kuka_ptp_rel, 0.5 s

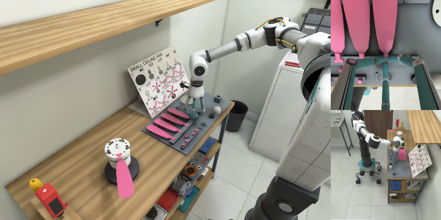R joints 86 59 -109 96 -95 67 -22, 482 -295 837, 0 0 -100, -50 -86 0, 4, tips 0 -8 199, 8 5 200, -8 4 200. Torso joints 414. Base. Camera 95 470 1544, 47 -63 -61, -80 -60 0

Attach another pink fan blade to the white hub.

PTP_REL {A1 1.38, A2 0.60, A3 0.62, A4 1.13, A5 0.56, A6 1.77, A7 0.20}
GRIP(5.9)
SET_thumb({thumb_x 0.0, thumb_y -2.5, thumb_z 1.0})
SET_index({index_x 2.9, index_y 1.4, index_z 0.9})
SET_middle({middle_x -2.0, middle_y 1.4, middle_z 1.7})
